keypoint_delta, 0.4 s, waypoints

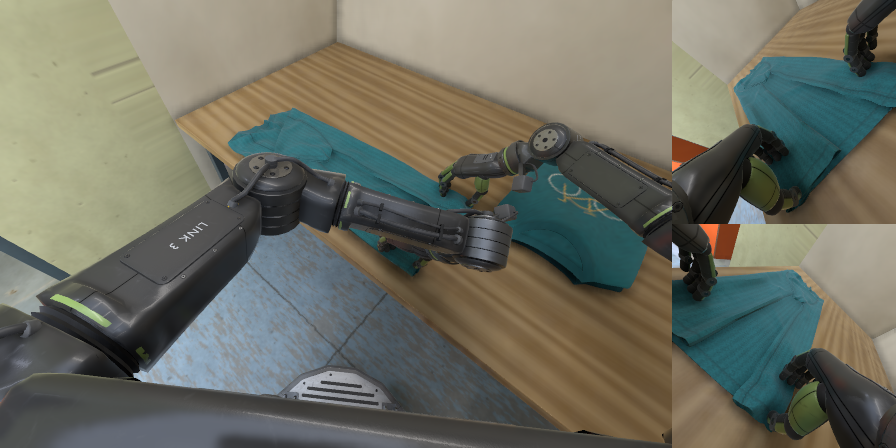R 298 519 452, 0 100 0, -83 -1 56, 47, tips 15 16 124, 21 77 126, 3 78 125, -13 78 122, -27 81 109. L 149 517 292, 0 100 1, 57 1 -82, 46, tips 15 -16 124, 21 -77 125, 4 -78 125, -13 -78 122, -28 -81 109. Base. Head 6 54. Camera 541, 0 81 58, 100 0 0

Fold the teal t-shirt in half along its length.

R500506500504500497496500502t500500500i500500500m501500500r500499500l500500500 L500505499503500497498500504t500500500i500500500m500500500r500500500 B500500500
